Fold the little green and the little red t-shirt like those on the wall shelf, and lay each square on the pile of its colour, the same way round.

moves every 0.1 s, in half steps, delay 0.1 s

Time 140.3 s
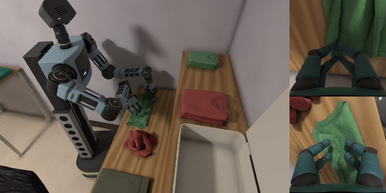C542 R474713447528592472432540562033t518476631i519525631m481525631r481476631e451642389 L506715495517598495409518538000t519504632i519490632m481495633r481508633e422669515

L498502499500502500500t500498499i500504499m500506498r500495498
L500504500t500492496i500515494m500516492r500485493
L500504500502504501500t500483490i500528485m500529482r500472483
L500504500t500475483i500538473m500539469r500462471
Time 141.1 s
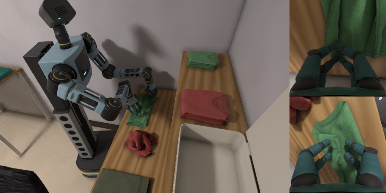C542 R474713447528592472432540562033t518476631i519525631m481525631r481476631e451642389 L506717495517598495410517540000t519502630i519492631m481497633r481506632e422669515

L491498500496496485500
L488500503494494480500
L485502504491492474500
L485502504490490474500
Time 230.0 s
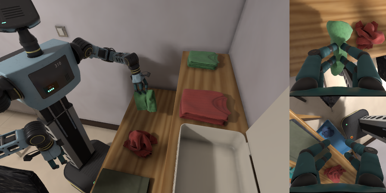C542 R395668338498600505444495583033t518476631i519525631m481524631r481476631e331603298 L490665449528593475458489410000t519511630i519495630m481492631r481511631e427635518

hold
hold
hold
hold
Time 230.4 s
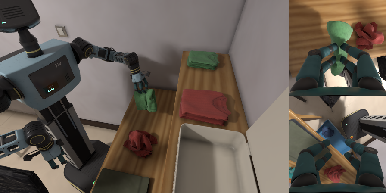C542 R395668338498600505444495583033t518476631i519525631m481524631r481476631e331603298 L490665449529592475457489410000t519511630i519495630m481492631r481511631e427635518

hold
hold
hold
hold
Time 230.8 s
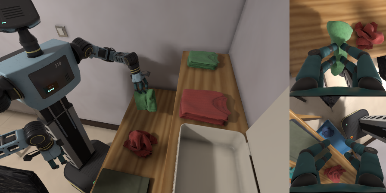C542 R395668338498600505444495583033t518476631i519525631m481524631r481476631e331603298 L490665449529592475457489410000t519511630i519495630m481492631r481511631e427635518

hold
hold
hold
hold
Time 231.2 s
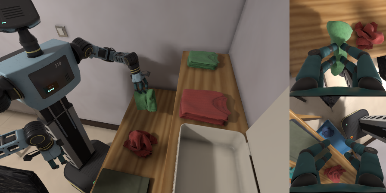C542 R395668338498600505444495583033t518476631i519525631m481524631r481476631e331603298 L490665449529592475457489410000t519511630i519495630m481492631r481511631e427635518

R497492501e500492500 L497490501e504488502
R497480501e500480500 L497478501e504476502
R497462501e500466500 L499462502e502462501
R497448501e500454500 L499448502e503452499
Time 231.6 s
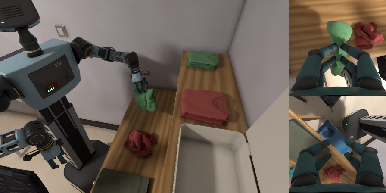C542 R395666338498600505444495583033t518476631i519525631m481524631r481476631e330601298 L490663449529593475457489410000t519511630i519495630m481492631r481511631e427632519

R497438501e500446500 L497436501e504446500
R497440501e500446500 L497438501e504446500
R497444501e500448500 L498442499e504448500
R498450499e502450501 L498450499e503450499
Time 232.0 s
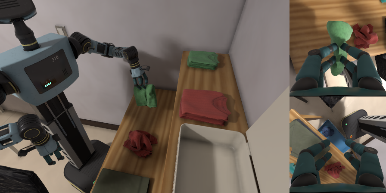C542 R395657338498600505444495583033t518476631i519525631m481524631r481476631e330592298 L490653449529592475457489410000t519511630i519495630m481492631r481511631e428624519

R500450500e502450501 L498450499e500450500
R500450500e502450501 L497450501e500448500
R497450501e502450501 L497448501e500448500
R497448501e500448500 L497448501e500448500
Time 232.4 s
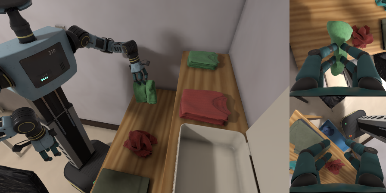C542 R395648338498600505444495583033t518476631i519525631m481524631r481476631e330583298 L490645449529593475457489410000t519511630i519495630m481492631r481511631e428615519

R497448501e500448500 L497448501e500448500
R497448501e500448500 L499448502e501448498
R497450501e500448500 L499450502e500448500
R497458501e502452501 L497458501e496450498
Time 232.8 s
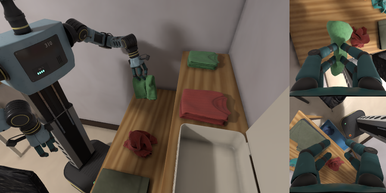C542 R395639338498600505444495583033t518476631i519525631m481524631r481476631e330575298 L490636449529592475457489410000t519511630i519495630m481492631r481511631e428606519

R497472501e502464501 L497472501e496464500
hold
hold
hold
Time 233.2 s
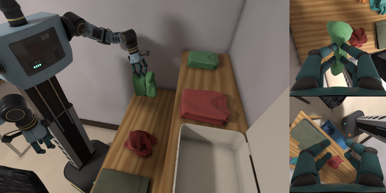C542 R395635338498600505444495583033t518476631i519525631m481524631r481476631e331570298 L490632449529592475457489410000t519511630i519495630m481492631r481511631e427602519

hold
hold
L499496502501502498500
L510488507505508498500
L527472514512516497500e532484496
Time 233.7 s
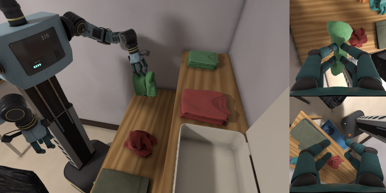C542 R395635338498600505444495583033t518476631i519525631m481524631r481476631e330570298 L491631449529593475456490411000t519511630i519495630m481492631r481511631e428601519

L546452524520530494500e553470494
L567426536531546489500e569450497
L588396553544562480500e580420502
L599366569555576469500e572398510
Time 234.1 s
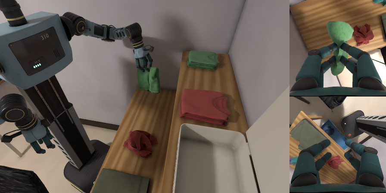C542 R395635338498600505444495583033t518476631i519525631m481524631r481476631e331570298 L501621455529594484436507423000t520511630i519495630m481492631r481511631e438594518

L596346581558584457500e546402515
L582338583555584450500e518436514
L564342582548580445500e495480511
L549350582542572444500e488516502
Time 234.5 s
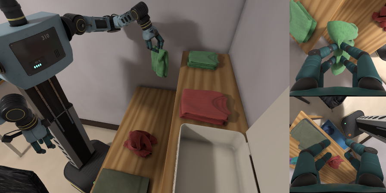C542 R395635338498600505444495583033t518476631i519525631m481524631r481476631e330570298 L517595468549587494416544468000t520511630i519495630m481492631r481510631e443582521

L537360581535564445500e487536494
L525374578527554448500e490542489
R500500500 L515388572518544453500e492538488
L506406561512534462500e497530488
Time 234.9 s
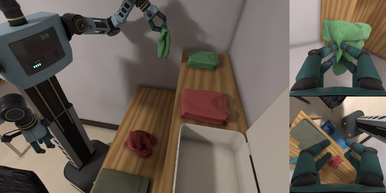C542 R395635338498600505444495583033t518476631i519525631m481524631r481476631e330570298 L523572481569571487429570504000t520511630i519495630m481492631r481510631e441588519

L501428548508524471500e500520489
L497456532506516481500e501512492
L497478516
hold
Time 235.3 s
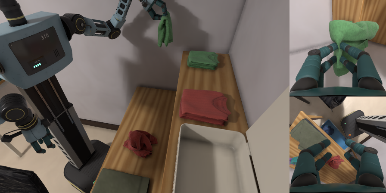C542 R395635338498600505444495583033t518476631i519525631m481524631r481476631e331570298 L523563487576562481440578515000t520510630i519494630m481493631r481510631e442590518

hold
hold
hold
hold
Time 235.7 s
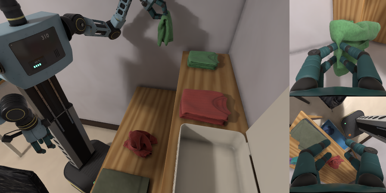C542 R395635338498600505444495583033t518476631i519525631m481524631r481476631e331570298 L523562487576562481440579515000t520510630i519494631m481493631r481510631e441590518

hold
hold
Li500536472
hold
hold
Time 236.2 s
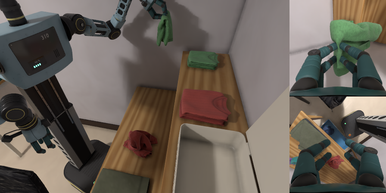C542 R395635338498600505444495583033t518476631i519525631m481524631r481476631e331570298 L524562487576562481440579515000t520510629i519494631m481493631r481510631e441590518

hold
hold
hold
hold
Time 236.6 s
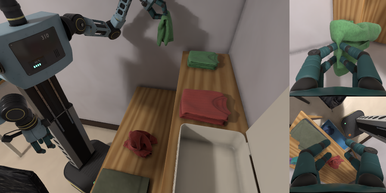C542 R395635338498600505444495583033t518476631i519525631m481524631r481476631e331570298 L523562487576562481440579515000t520510629i519494631m481493631r481510631e441591518

hold
hold
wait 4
L505498498499500497500
L518500495500500496500
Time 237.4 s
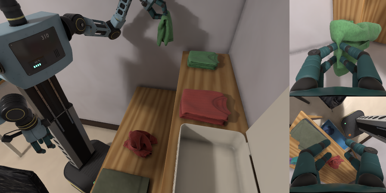C542 R395635338498600505444495583033t518476631i519525631m481524631r481476631e331570298 L523562487576562481440579515000t520510629i519494631m481493631r481510631e441591518

L534500491499500493500
L549500487497500488500
L566502483496500485500
L579502480495500481500
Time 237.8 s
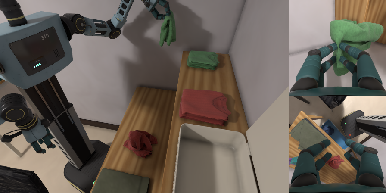C542 R395635338498600505444495583033t518476631i519525631m481524631r481476631e331570298 L530563486579558480444581514000t520510629i519494631m481492631r481510631e443589518

L587504476495500481500
L589504475494500478500
L588504477494500478500
L586504478496500479500
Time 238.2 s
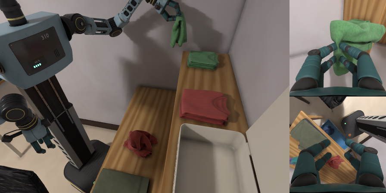C542 R395635338498600505444495583033t518476631i519525631m481524631r481476631e331570298 L545564482584550479452587512000t520510629i519494631m481492631r481510631e446585517

L581502479495500481500
L579504478495500481500
L579506480495500481500
L581508479495500481500
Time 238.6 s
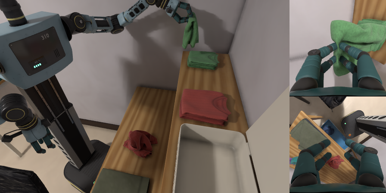C542 R395635338498600505444495583033t518476631i519525631m481524631r481476631e331570298 L560564478589540478461591510000t520510629i519494631m481492631r481510631e451581515

L582508477495500482500
L580508476496500483500t499476487
L578508475496500483500
L574508475496500483500
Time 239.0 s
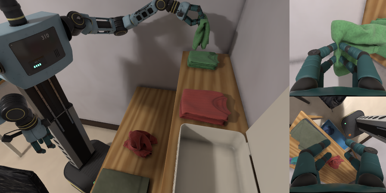C542 R395635338498600505444495583033t518476631i519525631m481524631r481476631e331570298 L575566475592532477469595507000t520510629i519494631m481492631r481510631e459583505

L566510479498500484500
L559510480497500486500
L552510481498500488500
L547510483498500488500
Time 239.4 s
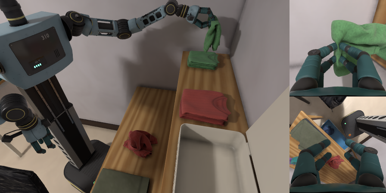C542 R395635338498600505444495583033t518476631i519525631m481524631r481476631e330570298 L586568472594524476477597506000t520510629i519494631m481492631r481510631e465583495

L544512484498500490500
L543512486498498490500
L539514486499498493500
L533512488499498493500
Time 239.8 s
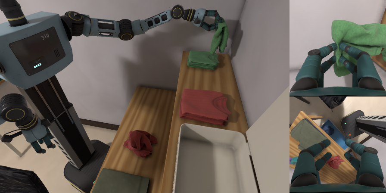C542 R395635338498600505444495583033t518476631i519525631m481524631r481476631e330570298 L595570469595519476482598504000t520510629i519494631m481492631r481510631e469580487

L524510491
L514506493500500496500
L506502496
hold
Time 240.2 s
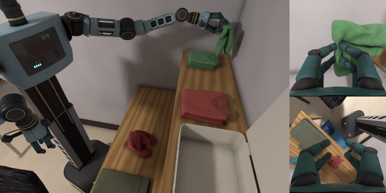C542 R395635338498600505444495583033t518476631i519525631m481524631r481476631e330570298 L599572468596516476484599504000t520510629i519494631m481492631r481510631e471577482

hold
hold
hold
hold
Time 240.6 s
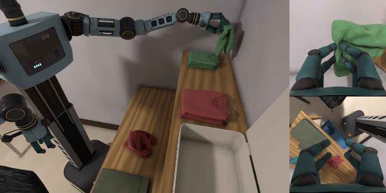C542 R395635338498600505444495583033t518476631i519525631m481524631r481476631e330570298 L600572468596516476485599504000t520510629i519494631m481492631r481510631e471576481

hold
L492496499
hold
L492496499
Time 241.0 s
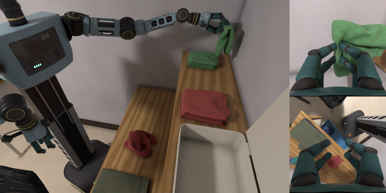C542 R395635338498600505444495583033t518476631i519525631m481524631r481476631e330570298 L600572468596516476485599504000t520510629i519494631m481492631r481510631e471577482

hold
hold
hold
hold
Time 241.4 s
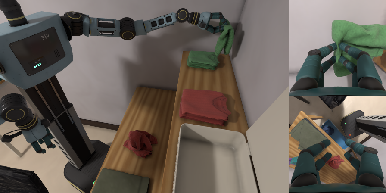C542 R395635338498600505444495583033t518476631i519525631m481524631r481476631e330570298 L599572467596516476485599504000t520510629i519494631m481492631r481510631e471577482

hold
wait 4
L496498500
L496502500
L496508500
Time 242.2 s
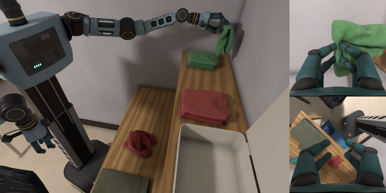C542 R395635338498600505444495583033t518476631i519525631m481524631r481476631e330570298 L599572467596516476485599504000t520510629i519494631m481492631r481510631e471577482

L495516502
L494524504
L494532504
L494534504
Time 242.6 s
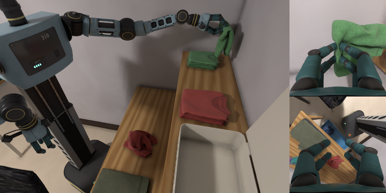C542 R395635338498600505444495583033t518476631i519525631m481524631r481476631e330570298 L599575468596516476485599504000t520510629i519494631m481492631r481510631e470579482

L494532504
L492530503
L489522504
L485518504
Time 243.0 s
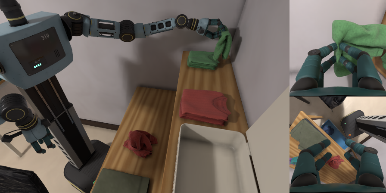C542 R395635338498600505444495583033t518476631i519525631m481524631r481476631e330570298 L599581468596516476485599504000t520510629i519494631m481492631r481510631e470581482

L478514506499500502500
L472512505501500503500
L465510506500500504500
L462512507502500505500
